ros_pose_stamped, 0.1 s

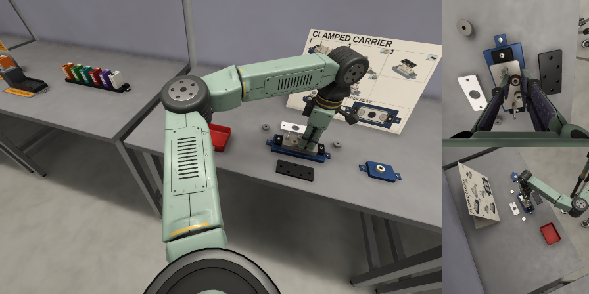R 633 -331 56, 0 0 -100, -80 60 0, 20. Camera 235 -8 497, 68 -7 -73, -11 -99 0
pose: {position: {x: 0.6334, y: -0.3305, z: 0.0562}, orientation: {x: -0.450, y: 0.893, z: 0.001, w: 0.001}}
gripper: {position: 0.0196}

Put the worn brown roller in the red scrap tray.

pose: {position: {x: 0.6334, y: -0.3305, z: 0.0602}, orientation: {x: -0.450, y: 0.893, z: 0.001, w: 0.001}}
gripper: {position: 0.0000}
